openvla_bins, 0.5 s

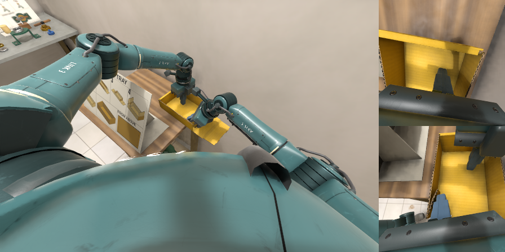R 1 -31 645, -55 22 81, 43 -75 50, 0. L -32 -122 733, -5 60 80, 71 -55 45, 0. Base. Head 22 56. Camera 554, 0 -56 -83

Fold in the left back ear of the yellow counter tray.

155 121 93 143 132 177 93 128 128 128 128 128 128 0 128 128 128 128 128
